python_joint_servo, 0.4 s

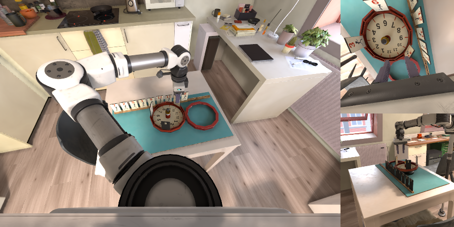R joints -52 106 94 112 76 81 -152, 696 -36 938, -1 0 -100, 100 5 -1, 40. Torso joints 639. Base. Head 0 54. Camera 243 0 1421, 59 0 -81, 0 -100 0
arm.servo_j([-0.900, 1.844, 1.646, 1.953, 1.334, 1.406, -2.645])
arm.gripper.move(0.040)
torso.move(0.639)
base.move(0.000, 0.000, 0.000)
head.move(0.000, 0.946)

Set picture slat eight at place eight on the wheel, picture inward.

arm.servo_j([-0.587, 1.773, 1.743, 1.507, 1.353, 1.414, -2.643])
